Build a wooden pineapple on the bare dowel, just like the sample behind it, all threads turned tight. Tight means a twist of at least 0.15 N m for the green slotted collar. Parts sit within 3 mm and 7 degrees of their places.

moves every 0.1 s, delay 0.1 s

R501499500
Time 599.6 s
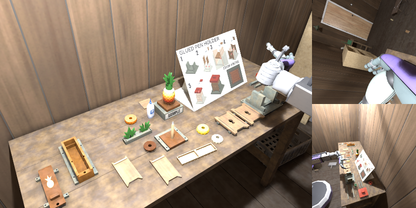C538 R628612482507487599591542499093t515490622i521603619m504605623r487605619l472601598e613613414

R501497500
R501492500e500493500
R502485499e500486500
R502478499e500479500
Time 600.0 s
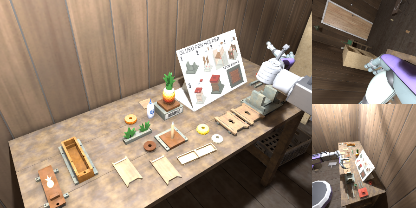C538 R628611482507487599591542499093t515490622i521603619m504605623r487605619l472601598e613612414

R502473499e500474500
R501469500e500471501
R501473500e500474500
R501475500e500476500
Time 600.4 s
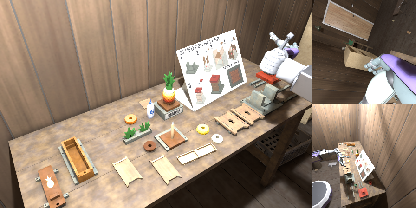C538 R628600482507487599591542499093t515490622i521603619m504605623r487605619l472601598e613602414

R501478499e500479500
R501478499e500479500
R502479500e500479500
R502475500e500476500
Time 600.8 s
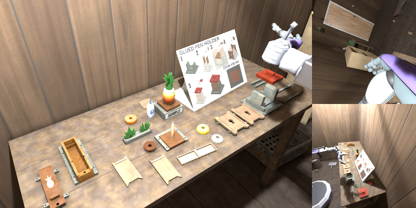C538 R628592482507487599591542499093t515490622i521603619m504605623r487605619l472601598e613593414

R502476500e500477500
R501478499e500479500
R501478500e499479500
R501480500e499480499
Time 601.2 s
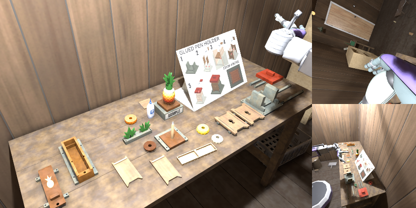C538 R628582482507487599591542499093t515490622i521603619m504605623r487605619l472601598e613584414

R502485500e500485500
hold
hold
hold
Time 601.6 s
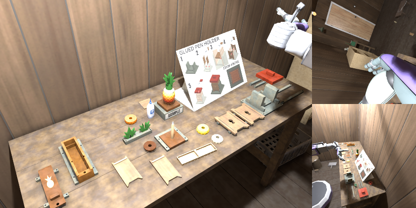C538 R628578482507487599591542499093t515490622i521603619m504605623r487605619l472601598e613578414

hold
hold
B503502500
B512507500
B525514500
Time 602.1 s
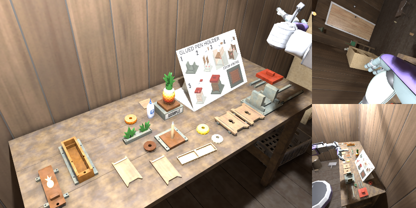C538 R628577482507487599591542499093t515490622i521603619m504605623r487605619l472601598e613578414

B538521501
B546526501
B551528501
B551529501
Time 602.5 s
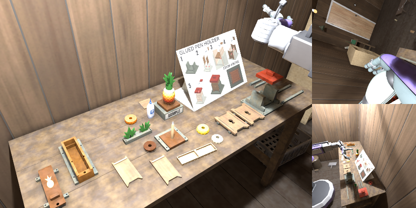C538 R616577494507487599591542499093t515490622i521603619m504605623r487605619l472602598e601578426

B548527501
R501499499 B540522501
B530516500
B517510500
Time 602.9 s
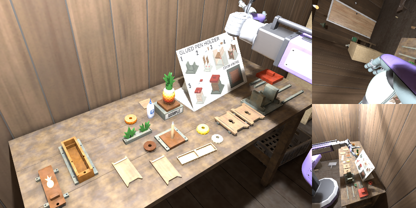C538 R598578510507487599591542499093t515490622i521603619m504605623r487605619l472602598e585578441

hold
hold
hold
hold
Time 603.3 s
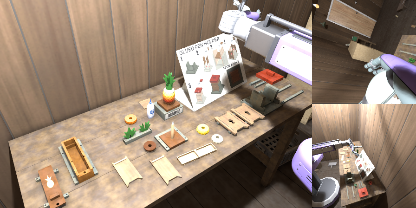C538 R595577513507487599591542499093t515490622i521603619m504605623r487605619l472602598e581578444

hold
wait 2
Rm500499500
Ri498500500m500488501r500493502l500499501
Ri496500500m500458493r500469502l501484506
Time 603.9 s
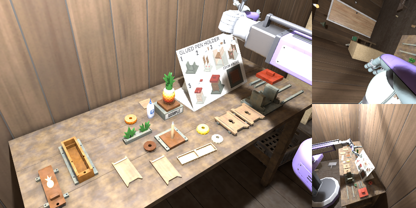C538 R595578513507487599591542499093t515490622i521603619m504605623r487605619l472602598e581578445

Ri495500500m501444481r502439485l505455503
Rm502448469r503436461l508439485
Rm502471474r502456457l508450470
Ri499500500m501488484r500484473l505473472
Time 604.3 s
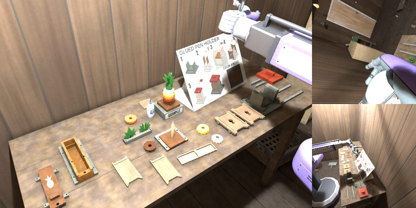C538 R595578513507487599591542499072t515490622i517603619m505550607r490548609l476560603e581578445

Rm501495492r501497492l503491483
Rm500497493r501499498l502498496
R500499500r501499498l502499498
R494500498502498500500m500499497l502499497
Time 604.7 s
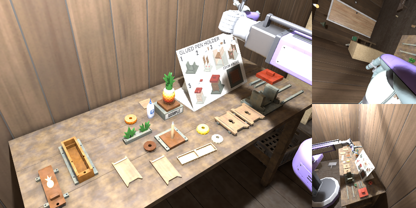C538 R595578513507487599591542499065t515490622i516603619m506537590r491532582l480533575e581578445

R481501496506494501500r500500498
R466502492510489501500
R449504487512483502500r500500499l501500499
R432506479515477504500r500500499l501500499
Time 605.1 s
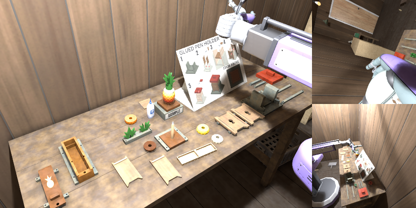C538 R588578512500480598590542509065t515490622i516603619m506536587r491531579l481532572e578581442

R416511468516471505500
R401517454516464507500r500500499
R389525436513457508500
R380535416509450508500
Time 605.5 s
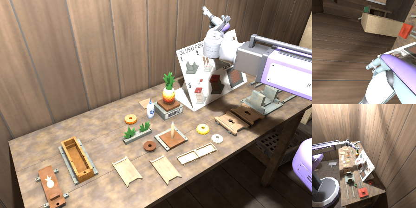C538 R554581500468459585577541549065t515490622i516603619m506536587r491531579l482532571e566593428

R374542393504443505500
R379546377500439498500
R391553363497437489500
R412566356494440479500
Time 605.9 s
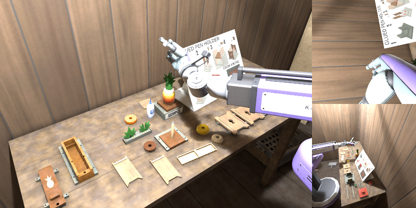C538 R503596461424449542522540589065t515490622i516603619m506536587r491531579l482532571e556609403

R438573365496447470500
R464568393503457462500
R486558431511468458500
R502553459516477456500
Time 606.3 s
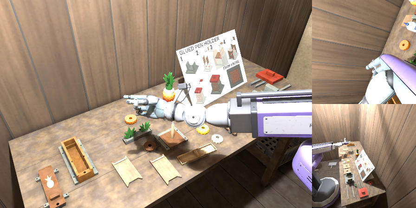C538 R474624408404481481474547584065t515490622i516603619m506536587r491531579l482532571e553617385

R515550478519485456500
R526545498520492457500
R534536515520498460500
R538526526521504464500
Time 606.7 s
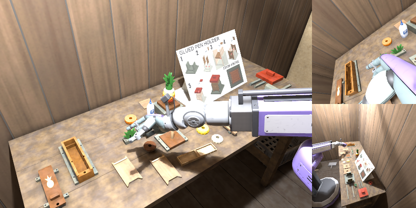C538 R479647396417542463481542589065t515490622i516603619m506536587r491531579l482532571e552612383

R538514531521507470500
R536505533520510474500
R532497531517510479500
R528493527515510483500
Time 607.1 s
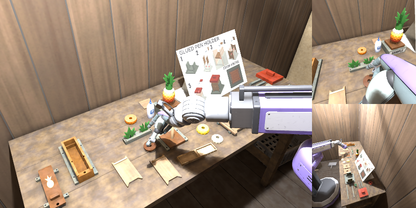C538 R494656408442580484502521598065t515490622i516603619m506536587r491531579l482532571e550608382

R522491521513508488500
R516492515509506491500
R509495509505504495500
R504498504
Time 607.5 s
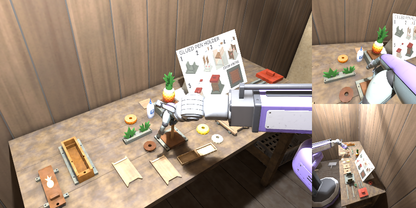C538 R504653417457590504515502599065t515490622i516603619m506536587r491531579l482532571e549605381

R502499501
R501499500501500500500
hold
R501498500t500501500
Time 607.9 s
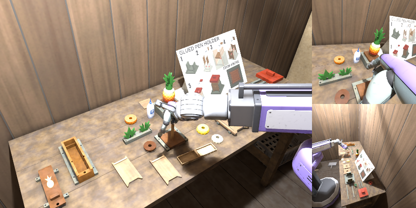C538 R505653418458591507516500599065t515490622i516603619m506536587r491531579l482532571e549605381

R504491499t500504500i500496501
R508481498t500508500i500493502
R512469496t500510500i500491503
R516459494t500511500i500493502
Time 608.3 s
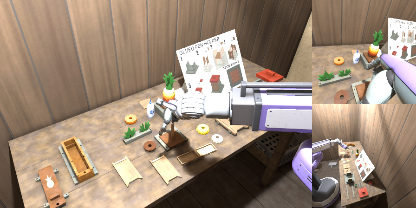C538 R506650418458591507516500599059t515494622i516600620m506536587r491531579l482532571e550602381

R515470494t500505500i500494502
R512494496t500504500i500497501
R504521500
R496537503t500513500i500487502m500499498r500500497l501500498
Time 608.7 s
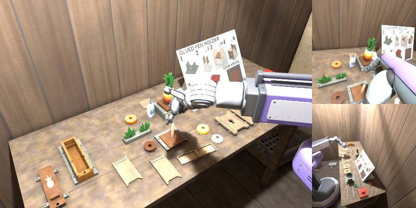C538 R511639416458591507516500599046t515503622i516592622m506536587r491531579l482532571e556594379

R491546504t499500500i500498500m500500501r500500499l501501500
R490547505t500505500i500494501m500500501
R491545504500501500500t500496500i499505499
R492544504l500500501
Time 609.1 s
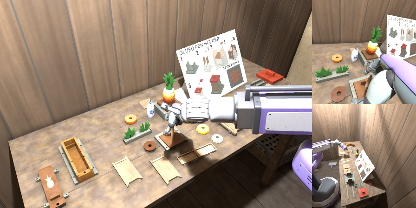C538 R508656417458591507516500599038t515508622i516586623m506536587r491531578l482532570e552608380

R494536503
R496525503
R498513502
hold
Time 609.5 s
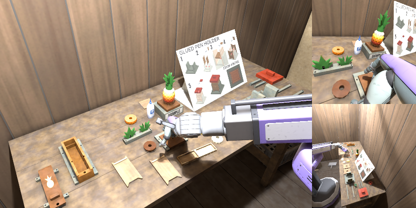C538 R505671418458591508517500598041t515506622i515589622m506536587r491531578l481532571e548620381

hold
hold
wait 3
R501498501
hold
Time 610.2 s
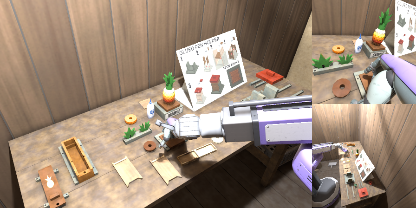C538 R505673418458591508517500598042t515506622i515589622m506536587r491531578l481532571e548621381

hold
hold
R491505501
R482511502
R476515503
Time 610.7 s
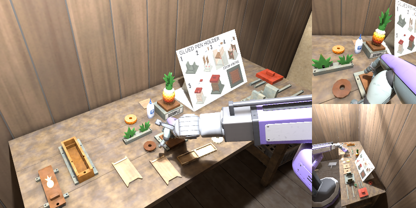C538 R504673419458591508517500598042t515506622i515589622m506536587r491531578l481532571e547622381

R477514503
R483515503
R490515502
R495515501
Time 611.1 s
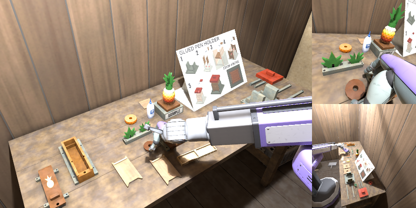C538 R495679420459591508517500598042t515506622i515589622m506536587r491531578l481532571e538627383

R497514500500499500500
R499508500
hold
hold
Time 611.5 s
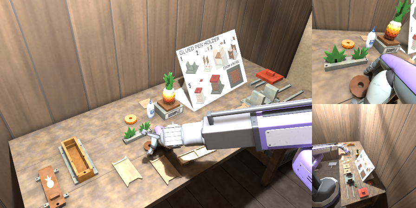C538 R493685420459591507517500599042t515506622i515589622m506536587r491531578l481532571e536632383

Rt500502500i500498501
Rt500506500i500495501
Rt500509500i500491501
Rt500510500i500490501
Ri500489500
